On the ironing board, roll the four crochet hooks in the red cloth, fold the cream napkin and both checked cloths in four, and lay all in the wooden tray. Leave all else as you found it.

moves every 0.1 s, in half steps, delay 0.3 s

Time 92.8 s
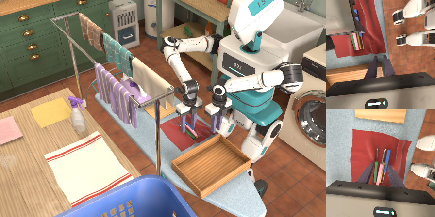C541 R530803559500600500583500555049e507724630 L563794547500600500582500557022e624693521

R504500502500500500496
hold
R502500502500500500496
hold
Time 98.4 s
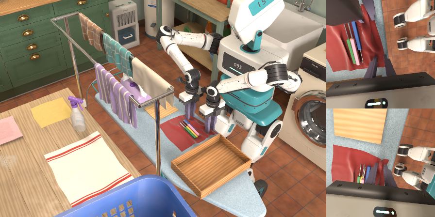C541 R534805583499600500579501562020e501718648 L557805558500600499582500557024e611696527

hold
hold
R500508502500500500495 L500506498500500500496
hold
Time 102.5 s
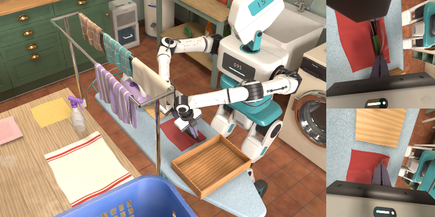C541 R519801573528594520574466558002e504727634 L538801544528594520577466554002e592720529

R498500498498500504500 L498500498498500504500
R496500496496500506500 L498500500496500506500
R496498496493500508500 L498498500493500508500
R494498496493502510500 L498498498493500510500
R492498495491502511500 L496498498493500512500
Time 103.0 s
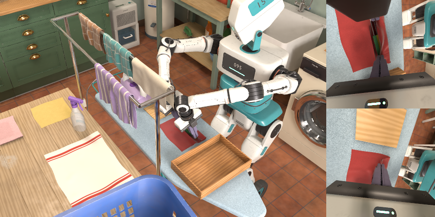C541 R519801573527594519574467558002e503727634 L538801544527594519578467554002e592719529

R492498495493500512500 L496500498493500512500
R494498496493500510500 L498500498493500510500
R494500496495500508500 L498498498495500508500
R496500498498500504500
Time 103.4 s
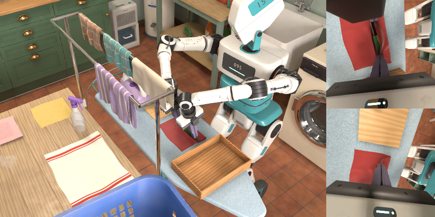C541 R517800572520597514577476559002e503725637 L537800544520597514580476555002e596715527

hold
hold
R500500500500500500511 L500500500500500500511
hold
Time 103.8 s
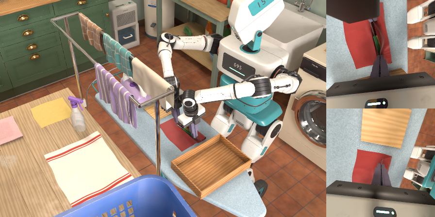C541 R516800571515598510578482560002e503723638 L537800543515598510581482556002e598712527

hold
hold
hold
hold
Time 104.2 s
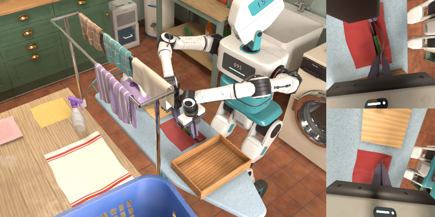C541 R516800571515598510578482560010e503723638 L537800543515598510581482556013e598712526

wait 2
R498500500498500502500 L498502500498500502500
R496500498498500504500 L496502498496500504500
R490500493495500508500 L492500495495500508500
R487502491493500510500 L488502493493500510500
R483502489491500511500 L485502491491500511500
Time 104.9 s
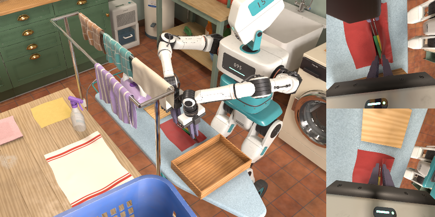C541 R516800571514599510578483560013e503723639 L536800543514599510581483556013e598712527

R481504487491500513500 L481504489491500513500
R479506486493500512500 L479508484493500512500
R479508484493500508500 L479510484495500508500
R477506484496500506500 L477506484496500506500
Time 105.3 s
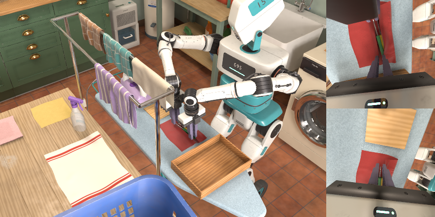C541 R513801569507600505579491561013e503722640 L534801542507600505582491557013e599709527

R477502484498500504503 L477502486498500504503
R479500484 L479500486
R481498487500500500507 L479496486500500500507
R485490489 L481490487
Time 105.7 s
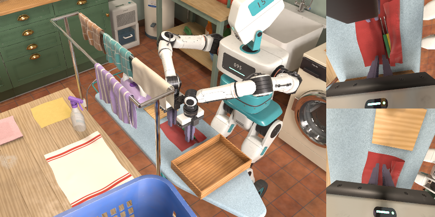C541 R508802566500600500579500561013e503722640 L529802538500600500582500557013e599710527

R487484491500500500511 L485484489500500500504
R487480491 L483480489
R487482491 L483482489
R485488489 L485488489
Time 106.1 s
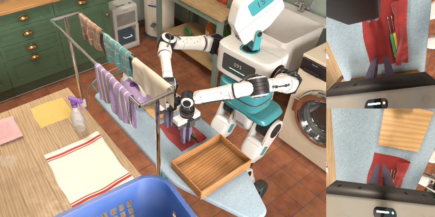C541 R504801563500600500579500561013e503722637 L525801535500600500582500557020e596712528

R485492489 L487494489
R490496493 L488498493
R494500496 L492498495
R496500498
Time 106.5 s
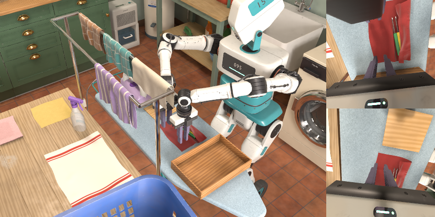C541 R501797561500600500579500561024e504722635 L521797533500600500582500557024e594713530

hold
hold
R500504500 L498504500
R500508500 L498508498
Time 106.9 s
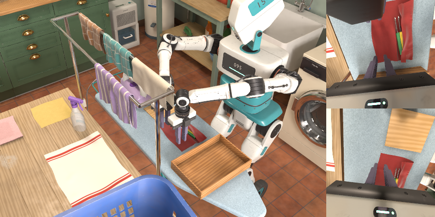C541 R500797560500600500579500561024e505722634 L519797532500600500582500557024e593715531

R500516502 L498516498
R502522502 L498522498
R502524502 L498524500
R502522500 L498522500
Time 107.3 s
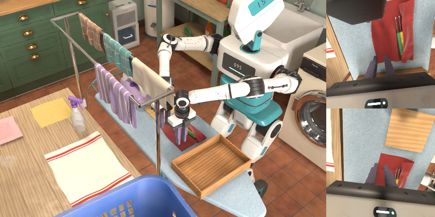C541 R500798559500600500579500561024e505723634 L519798531500600500582500557024e593715531

R502516500 L498516500
R500510500 L500510500
R500504500
R500502500 L500502500
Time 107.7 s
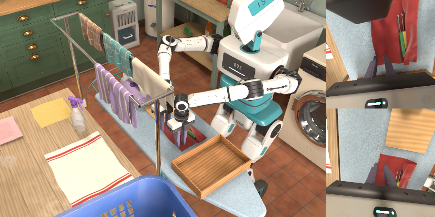C541 R500803560500600500579500561024e504725634 L519803531500600500582500557024e592718530

hold
hold
hold
R500502500 L500502500
R500506500 L500506500
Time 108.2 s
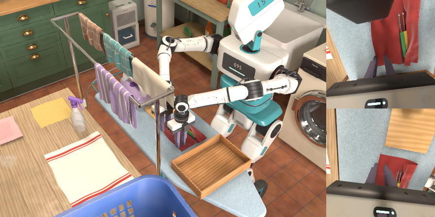C541 R500804560500600500579500561024e504725634 L519804531500600500582500557024e592718530

R500508500 L500508500
R500506500 L500508500
R500508500 L500510500
R500508500500500500497
R500508500500500500490 L500508500
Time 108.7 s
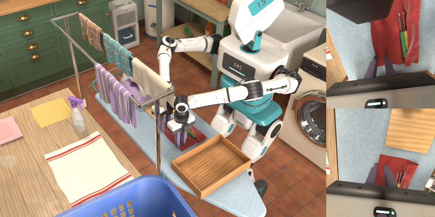C541 R500805560500600500579500561024e504726634 L519805531500600500582500557024e591719530

R500508500500500500494 L500508500500500500494
hold
hold
L500506500500500500495
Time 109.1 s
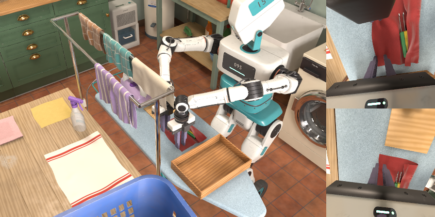C541 R500805560500600500579501561015e504726634 L519805531500600500582501557024e591719530

R500506500500498500496
hold
R498508500500500500500
L500508500
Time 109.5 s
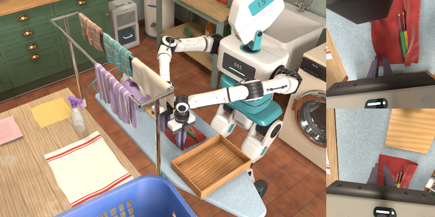C541 R500805560500600500579501561018e504726634 L519805531499600499582501557014e592719530

hold
hold
R500508500500500500495 L500508498500500498495
hold
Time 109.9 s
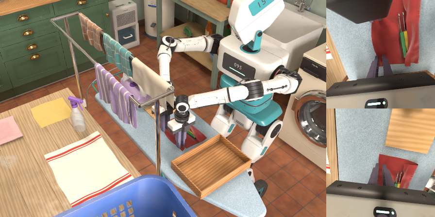C541 R500805560500600499579501561014e504726634 L519805531499600499582501557014e592719530

R498508500500500500497
hold
R498502500500500500505 L498502500500500500497
hold
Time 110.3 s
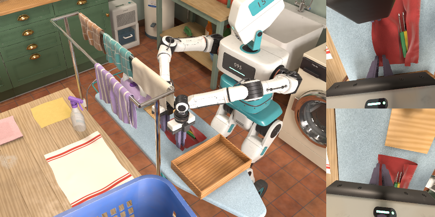C541 R500805560500600499579501561004e504726634 L519805531500600499582501557014e591719530

L500502500500500500506
R500502500
hold
hold
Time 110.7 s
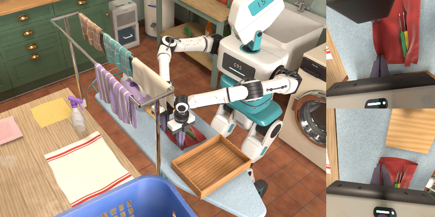C541 R500805560500600499579501561007e504726634 L518805531499600499582501557002e592719530

hold
R500498500 L500498498
R500494500502500500503 L500494498
R500488498 L500488500502500498500
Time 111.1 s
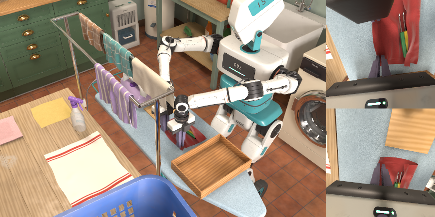C541 R500805560500600499579501561007e504726634 L519805531499600499582501557007e592719530

R502484498500500498515 L500484502502500498514
R504486500 L502488502
R506488502500500500509 L506490504500500500524
R508492505 L508492507
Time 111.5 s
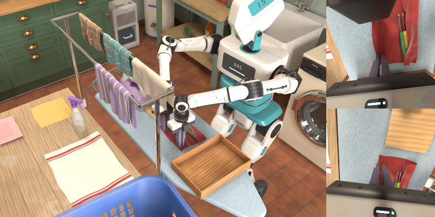C541 R500803560500600500579500561020e504725634 L519803531500600500582500557007e592718530

R510496505500500500503 L508494507500500500503
R508498503 L508498505
R506498500 L506500502
hold
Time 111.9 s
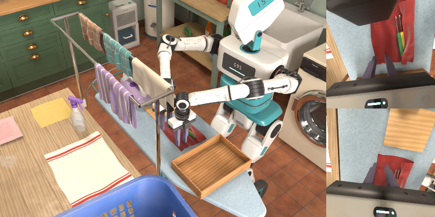C541 R502801560500600500579500561034e504724635 L520801532500600500582500557034e593717530

hold
hold
R500504500 L500504500
R500508500 L498508500
R498514500 L498514500
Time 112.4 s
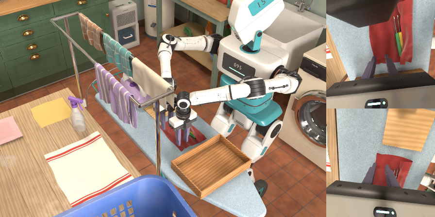C541 R503800561500600500579500561034e504723635 L521800533500600500582499557034e594715529

R498516500 L498516498
R498514500 L500514498498502500500
R500510500 L500508500
hold
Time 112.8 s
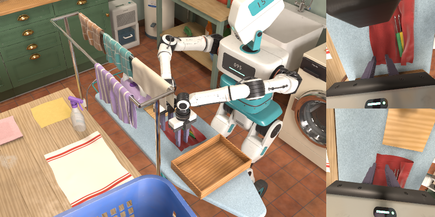C541 R502803560500600500579500561034e504724635 L520803533500600501582499557034e593716530

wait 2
R500502500 L498502500
R500506500 L498504500
R500508500 L500504500
R500506500 L500504500
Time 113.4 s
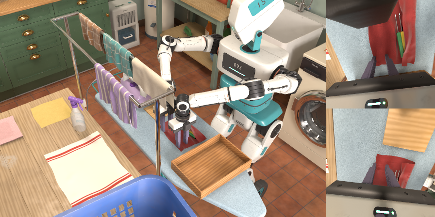C541 R502804560500600500579500561034e504725635 L520804533500600500583500556034e593717530

R498508500
R498508500502500500500 L500506500
hold
R500510500 L500508500
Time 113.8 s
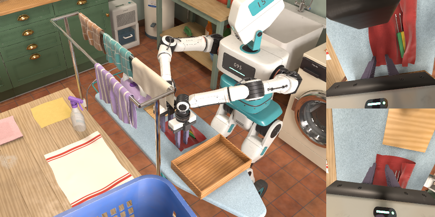C541 R502805560500600500579500561034e504725635 L520805533500600500583500556034e592718530

R500510500500500500494 L500508500502500500494
hold
R498508500
hold
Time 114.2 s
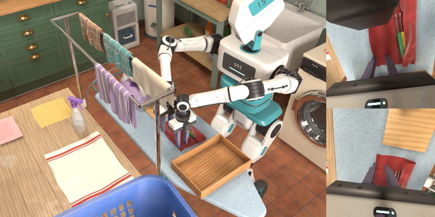C541 R502805560500600500579500561034e504726634 L520805533500600499583500556034e592718530

R500508500500500500497 L502508500500500498497
R500510500
L502506500
hold
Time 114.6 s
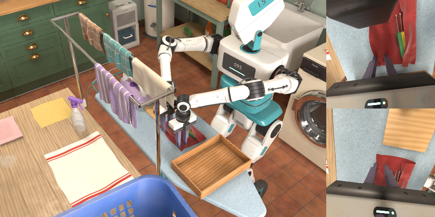C541 R502805560500600500579500561028e504726634 L520805533499600500582501557028e593718529

R500508500502500500494 L500508500500500498494
hold
R500508500500500500497 L502508500500500500497
hold
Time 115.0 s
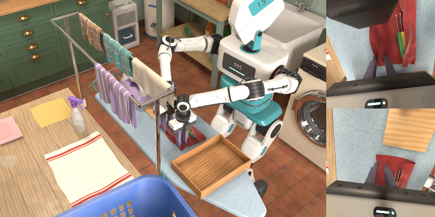C541 R502805560500600500579500561020e504726635 L520805533500600500582500557020e593718529

R500510500
hold
R498508500502500500494 L502508500500500498494
hold
R500510500500500500497 L500508498500500498497
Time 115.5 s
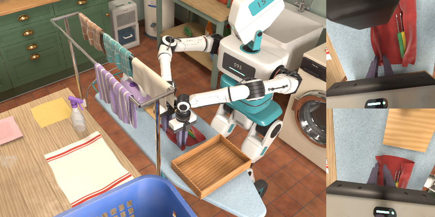C541 R502805560499600500579501561018e504725634 L520805533499600500582501557017e593717529

hold
hold
R500508502 L502506500
R500508502502500498497 L502506500500500500497
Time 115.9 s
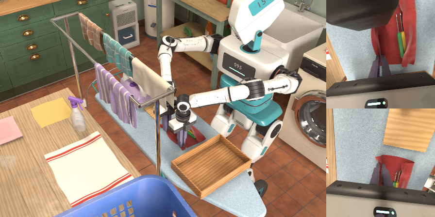C541 R502805560499600500579501561009e504725634 L520805533500600500582501557007e593718529

hold
R500510502500500500497 L500508498500500498497
hold
hold
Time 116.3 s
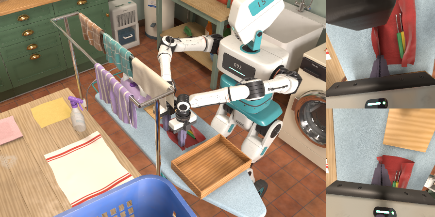C541 R502805560500600500579500561002e504726634 L520805533499600500582501557002e593717529

R500510502502500498504 L500508498500500500504
hold
hold
hold
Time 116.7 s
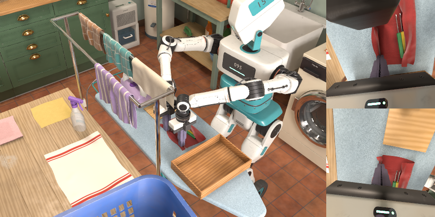C541 R502805560499600499579501561002e504725635 L520805533500600500582500557001e593718530

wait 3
R500506502502498500500 L500504498
R502502502 L500498498
R502496502500498502500 L502490500500500500500
R504486504500496502500 L504480502498500502500
R506478504498494502500 L506474504
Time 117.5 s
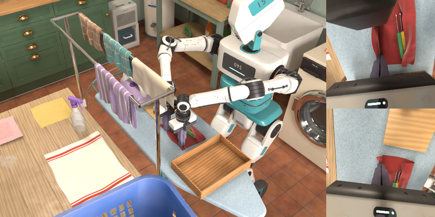C541 R502805560500600500579500562002e504726634 L520805533500600500582500557002e593717529

R506478504498494502500 L510472505498500502500
R508480505498496504500 L512474507498500504500
R510480507498498504500 L513476509
R511482509498500504500 L515476511498500502500
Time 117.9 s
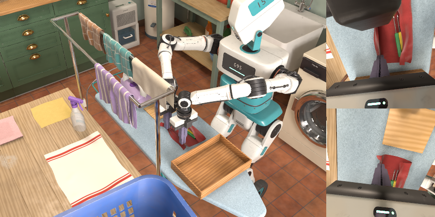C541 R503802561498600499577502564002e504724636 L521800533499600498582502557001e594714529

R513484511498500504500 L517476513498500504500
R515486511 L519480513498500504500
R517488511498500504500 L521484514498500504500
R517494513 L521490514
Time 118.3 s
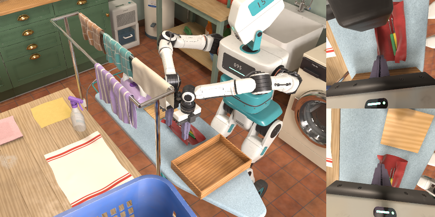C541 R505797563495600497576506565002e503720639 L524795535496600496582505557001e598708528

R519498513498500504500 L523494516498500502500
R521498516 L523496516498500502500
R523498518498500504500 L525496516498500504500
R525498516 L525498516
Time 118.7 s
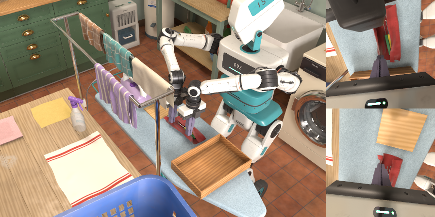C541 R509795565492600495575509565002e503718642 L529791539493600495582509556001e604703527

R525498518500500502500 L525498516498500502500
R523500518498500504500 L525502516498500504500
R523502516 L525502516498500504500
R523504516498500502500 L523506516498500502500
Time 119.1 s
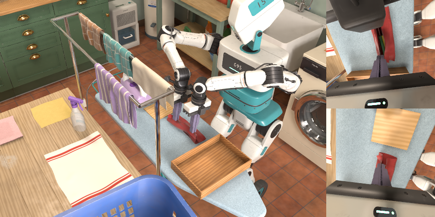C541 R514795568490599494575512565002e503716645 L534791542491599493582511556001e608698527

R523506518498500504500 L523512516498500502500
R523510518 L523516516498500504500
R523510516500500504500 L523514514
R523510516498500504500e508482501 L521516514498500502500
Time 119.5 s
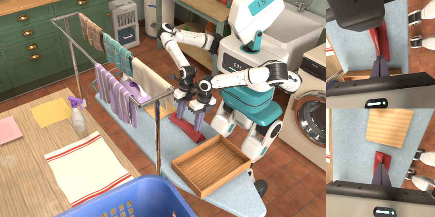C541 R519795572488599492575515565002e503714647 L539791546488599491581515556001e612695527

R525512516498498502500e532436496 L519518513498500502500
R525512516e561398486 L521516514498500502500
R523510516500500502500e576398481 L521516514500500502500
R519510513e570422481 L517518513500500502500
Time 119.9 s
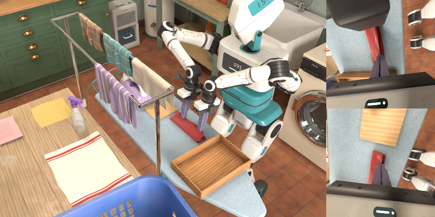C541 R525798576485598490574518565002e503712648 L545795549486598490581518556001e614692528

R515510511e559444484 L515516511
R509506509498500500500e539466489 L510510507
R506504504e520482495 L506506502500500502500
Re508494497
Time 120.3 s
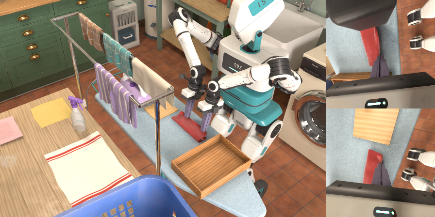C541 R530800579483598490574519565002e518692644 L549799552484598489581519556001e614691530

hold
hold
R500500502
L502500502
